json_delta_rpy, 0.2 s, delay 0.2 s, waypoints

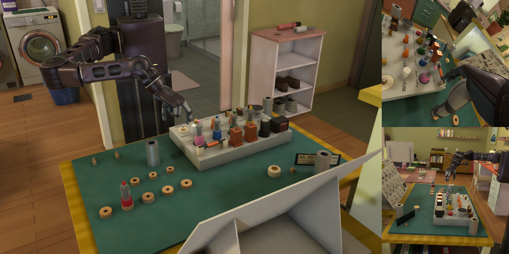R 472 33 163, 1 1 -100, 54 84 1, 67, tips 12 -1 105, 20 79 106, 6 79 105, -8 34 52, -18 32 48. Base. Camera 1367 -146 640, -85 21 -49, 27 96 -4

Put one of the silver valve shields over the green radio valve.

{"arm": {"position": {"x": -1.9, "y": -82.4, "z": -30.0}, "rotation": {"roll": 0.2, "pitch": -0.1, "yaw": -0.1}, "grip": 0.84, "thumb": {"thumb_x": -0.1, "thumb_y": -0.4, "thumb_z": -0.2}, "index": {"index_x": 0.6, "index_y": 0.1, "index_z": -0.2}, "middle": {"middle_x": -0.4, "middle_y": 0.2, "middle_z": 0.3}, "ring": {"ring_x": 0.0, "ring_y": 0.0, "ring_z": 2.8}, "little": {"little_x": 1.0, "little_y": 0.0, "little_z": 2.0}}}
